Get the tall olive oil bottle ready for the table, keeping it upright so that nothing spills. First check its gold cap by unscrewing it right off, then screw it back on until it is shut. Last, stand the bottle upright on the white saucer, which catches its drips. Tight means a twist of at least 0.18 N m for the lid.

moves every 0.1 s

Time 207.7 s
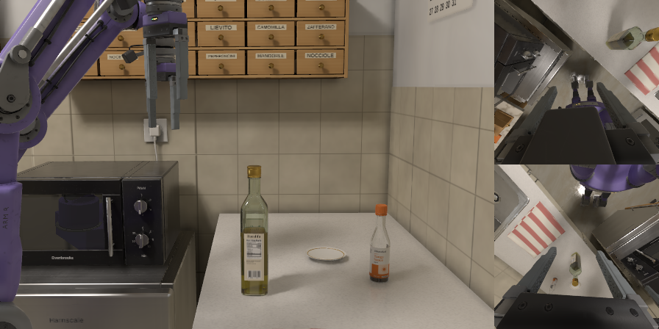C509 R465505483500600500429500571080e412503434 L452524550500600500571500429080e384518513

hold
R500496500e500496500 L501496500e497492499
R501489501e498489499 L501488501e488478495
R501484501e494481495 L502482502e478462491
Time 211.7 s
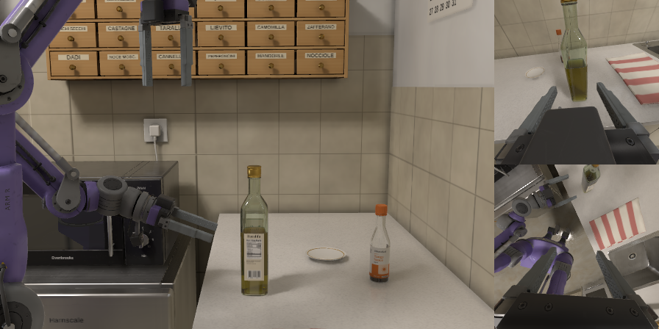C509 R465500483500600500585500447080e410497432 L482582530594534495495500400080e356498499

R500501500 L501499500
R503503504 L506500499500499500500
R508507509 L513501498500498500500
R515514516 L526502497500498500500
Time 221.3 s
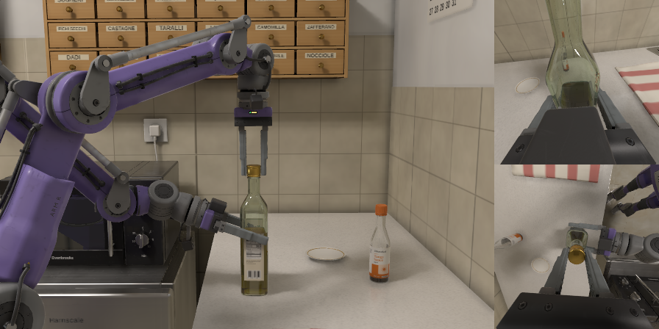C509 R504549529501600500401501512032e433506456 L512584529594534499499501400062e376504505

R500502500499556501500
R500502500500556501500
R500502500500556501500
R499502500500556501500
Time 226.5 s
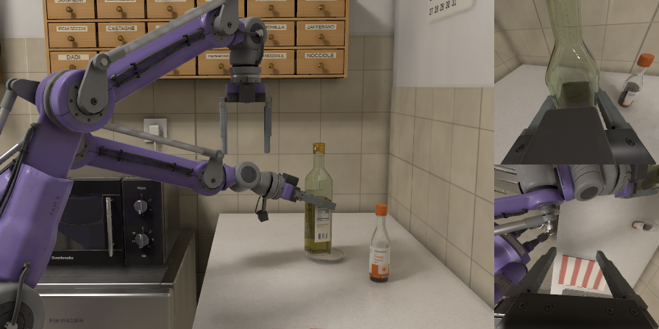C509 R500536524500600500600500510080e432505455 L555577582589534530532500405062e406530521

L519503524500495500500
L512505516
L506507509501498500500
L502508503
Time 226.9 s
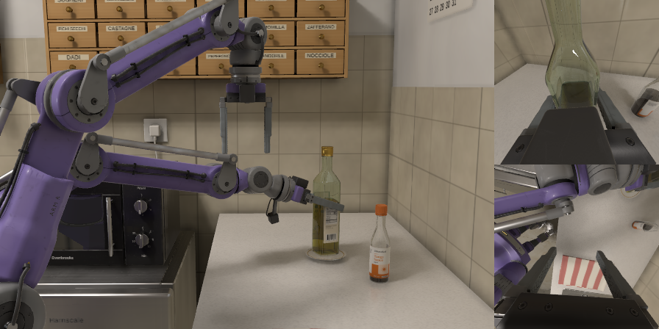C509 R500536524500600500600500510080e432505455 L560580588588534534536500407062e412541524

L501507500
L500504500
L499501500
hold
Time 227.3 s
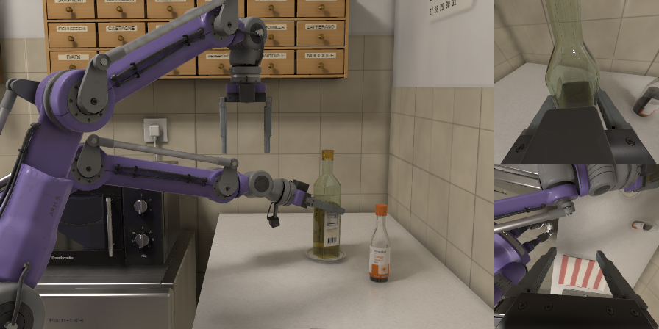C509 R500536524500600500600500510080e433505455 L560582588588534534536500407062e413542524

L499500499500500500500
hold
hold
L500501500499500500518
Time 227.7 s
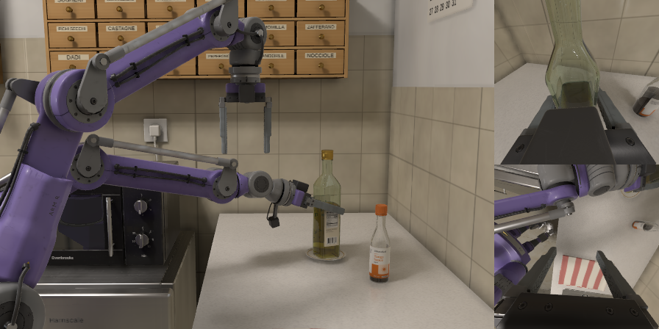C509 R500536524500600500600500510080e432505455 L560582588588534534536500407062e413542524

hold
hold
hold
hold
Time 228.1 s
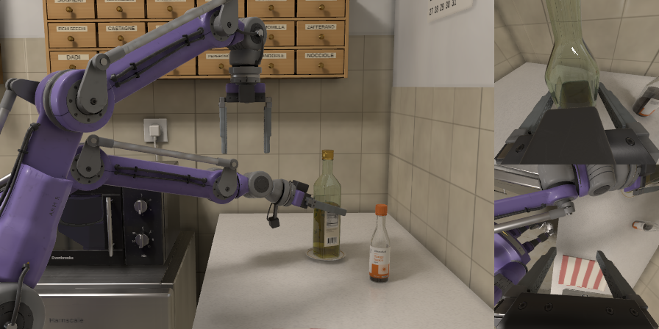C509 R500536524500600500600500510080e432505455 L560583588588534534536500407080e413542524

hold
L499500500
L495500498
L489499496
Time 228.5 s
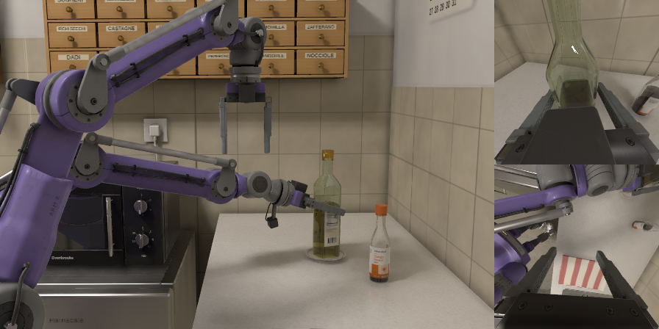C509 R500536524500600500600500510080e432505455 L559583587588534534536500407080e412541524

L479497492
L470496489
L464496486
L462496485
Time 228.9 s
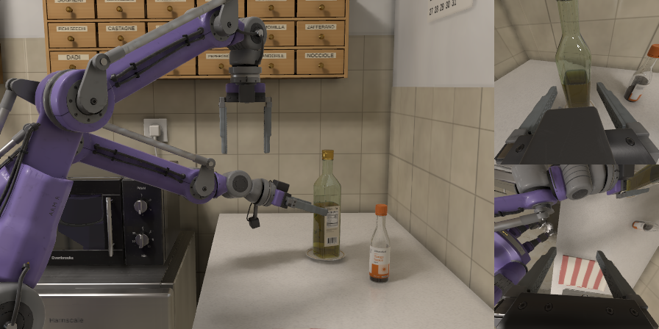C509 R500536524500600500600500510080e433505455 L545581582588534534536500407080e403528521

L463496486
L467497487
L477498491
L486499495
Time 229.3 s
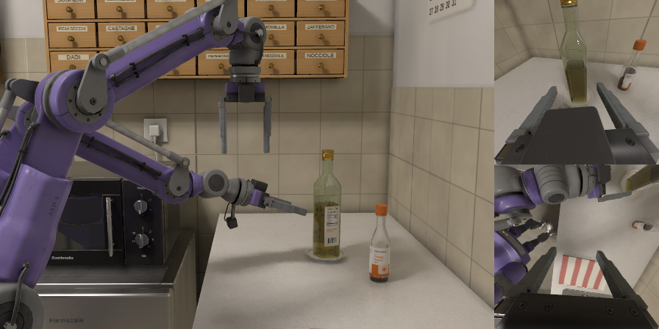C509 R500536524500600500600500510080e433505455 L533580577588534534536500407080e394517517

L494500498
hold
hold
hold
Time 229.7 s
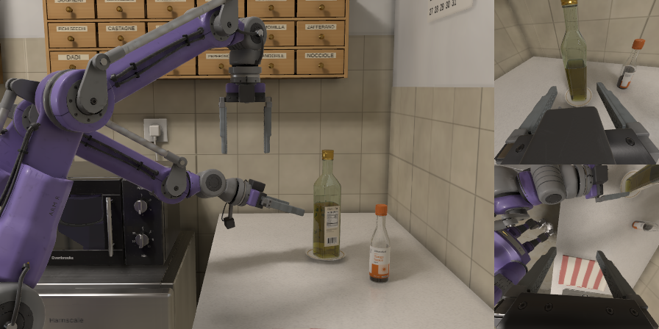C509 R500536524500600500600500510080e432505455 L532580577588534534536500407080e393516516

hold
hold
hold
hold
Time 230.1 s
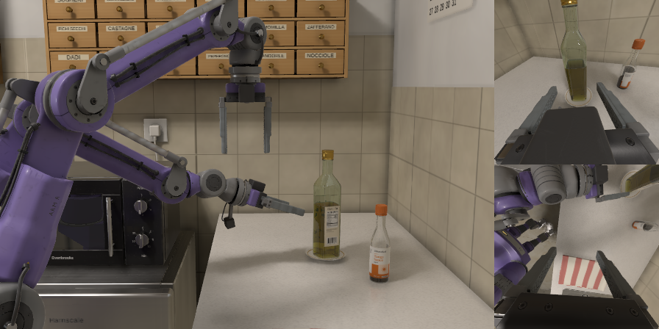C509 R500536524500600500600500510080e432505455 L532580577588534534536500407080e393516516

hold
hold
hold
hold
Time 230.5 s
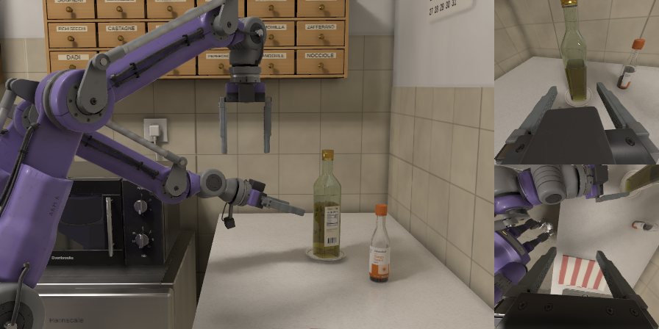C509 R500536524500600500600500510080e432505455 L532580577588534534536500407080e393516516

hold
hold
hold
hold
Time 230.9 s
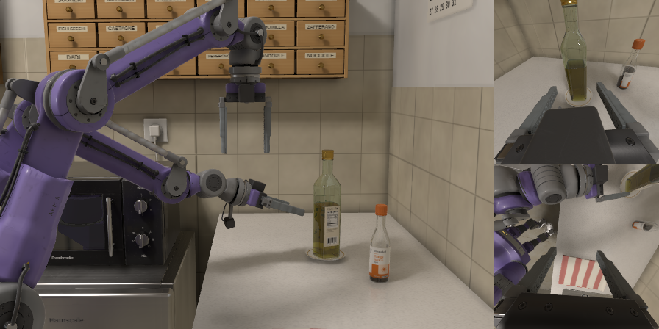C509 R500536524500600500600500510080e432505455 L532580577588534534536500407080e393516516

done
